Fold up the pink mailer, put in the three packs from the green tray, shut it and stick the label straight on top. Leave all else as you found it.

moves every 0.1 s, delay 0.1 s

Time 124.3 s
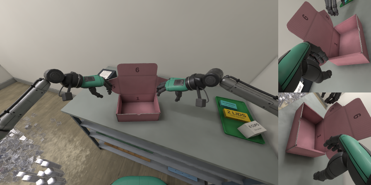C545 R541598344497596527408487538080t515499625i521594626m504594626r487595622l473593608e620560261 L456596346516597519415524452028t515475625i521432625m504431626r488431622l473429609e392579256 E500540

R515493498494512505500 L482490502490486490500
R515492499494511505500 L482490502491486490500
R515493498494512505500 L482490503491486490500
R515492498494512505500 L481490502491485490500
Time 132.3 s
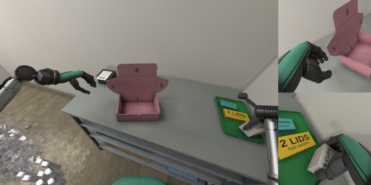C545 R646616313512599503596488524067t515503624i521586625m504586625r487586622l472590609e588603231 L441587347542591504452526416028t515475625i521432625m504431626r488431622l473429609e387576249 E500540

R495451505500496500500
R484466514500491500500
R473483524499485500500
R467493530500482500500
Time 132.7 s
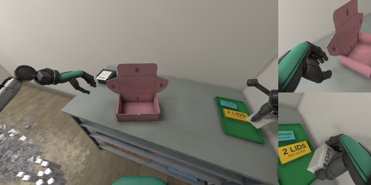C545 R640601318512599504593487534067t515503624i521586625m504586625r487586622l472590609e592601237 L441587347542591504452526416028t515475625i521432625m504431626r488431622l473429609e387576249 E500540

R462498532500480501500
R458499533500480501500
R456499533500479500500e500498511
R455499533501479500500
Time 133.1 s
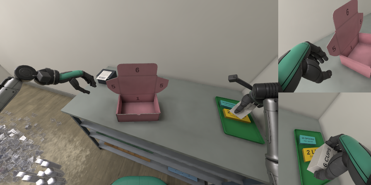C545 R624600331510599507580488559067t515503624i521586625m504586625r487586622l472590609e592600241 L441587347542591504452526416028t515475625i521432625m504431626r488431622l473429609e387576249 E500540

R453499530501480501500
R450499527500480501500
R448498524500480500500 L500500500
R448499523500481500500
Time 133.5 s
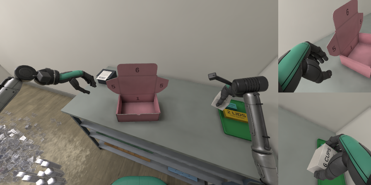C545 R607600342508599509563488576067t515503624i521586625m504586625r487586622l472590609e590600245 L441587347542591504452526416028t515475625i521432625m504431626r488431622l473429609e387576249 E500540

R447499520501481501500
R445499517500481501500
R444498513500481501500
R444498512500481501500
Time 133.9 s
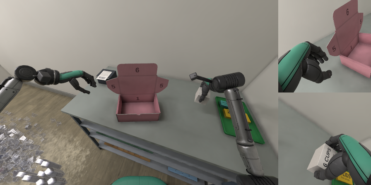C545 R582600350505599511538488592067t515503624i521586625m504586625r487586622l472590609e586600253 L441587347542591504452526416028t515475625i521432625m504431626r488431622l473429609e387576249 E500540

R446499502501481501500
R449499487501482501500
R452499473500483501500e499505486
R454498466500483500500
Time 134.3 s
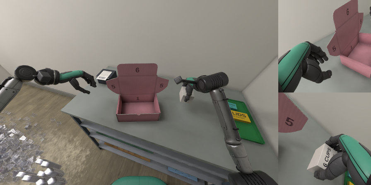C545 R564599349502599512517488598067t515503624i521586625m504586625r487586622l472590609e583601253 L441587347542591504452526416028t515475625i521432625m504431626r488431622l473429609e387576249 E500540

R454499469500485500500
R452499476500489501500
R448500487499493501500
R445500497
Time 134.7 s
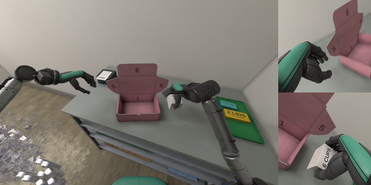C545 R542599338500599513498487599067t515503624i521586625m504585625r487586622l472590609e579604249 L441587347542591504452526416028t515475625i521432625m504431626r488431622l473429609e387576249 E500540

R443501504
R442501506t499512500e474497526
R442501506e485490533
R443501506e492484538
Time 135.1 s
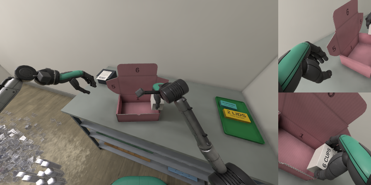C545 R521600339500599512497488599067t515503624i521586625m504586625r487586622l472590609e571604256 L441587347542591504452526416028t515475625i521432625m504431626r488431622l473429609e387576249 E500540

R444501506e491480540
R443501506e487477540
R443501506e477478535
R443501506e466484525
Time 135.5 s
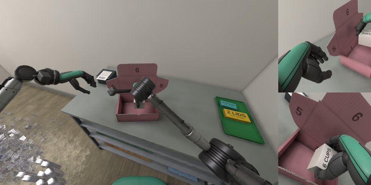C545 R495600342500599512497488599067t515503624i521586625m504586625r487586622l472590609e564594276 L441587347542591504452526416028t515475625i521432625m504431626r488431622l473429609e387576249 E500540

R455500504
R476499502
R494499500
hold
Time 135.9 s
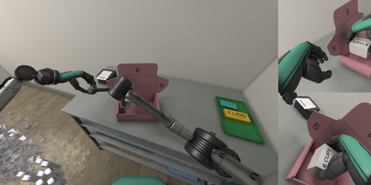C545 R484600344500599512497488599067t515503624i521586625m504586625r487586622l472590609e555591279 L441587347542591504452526416028t515475625i521432625m504431626r488431622l473429609e388576249 E500540

hold
hold
hold
R500518504
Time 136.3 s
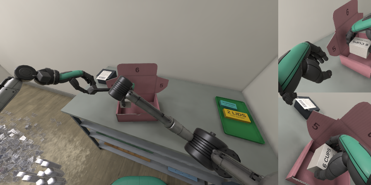C545 R484600343499599512497488599067t515503624i521586625m504586625r487586622l472590609e555591279 L441587347542591504452526416028t515475625i521432625m504431626r488431622l473429609e387576249 E500540

R501536507
R501544505
R500538502501500500500
R499531499
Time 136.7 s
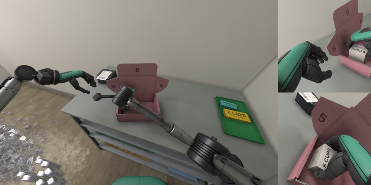C545 R484613345499599512497488599067t515503624i521586625m504586625r487586622l472590609e556594276 L441587347542591504452526416028t515475625i521432625m504431626r488431622l473429609e387576249 E500540

R500526499
R500520499
R501515500
R501508500
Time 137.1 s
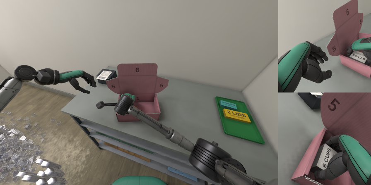C545 R484623345500599512497488599067t515503624i521586625m504586625r487586622l472590609e557597273 L441587347542591504452526416028t515475625i521432625m504431626r488431622l473429609e387576249 E500540

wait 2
Rt500506500i500497500m500498500r500499500
R500501500t500499500i500499500m500499500r500499500
Ri500501500m500501500r500501500l500501500
Rt500499500i500502500m500502500r500502500l500502499
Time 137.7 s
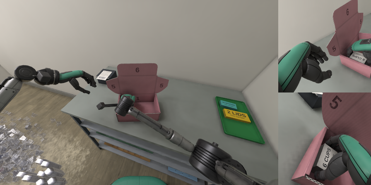C545 R484625346500599512497488599070t515501624i521586625m504586626r487586622l472590609e557597272 L441587347542591504452526416028t515475625i521432625m504431626r488431622l473429609e387576249 E500540

Rt500499500i500503500m500503500r500503500l500503499
Rt500498500i500503500m500503500r500503500l500504499
Rt500493500i500509500m500509500r500509500l499507497
Rt500495500i500507500
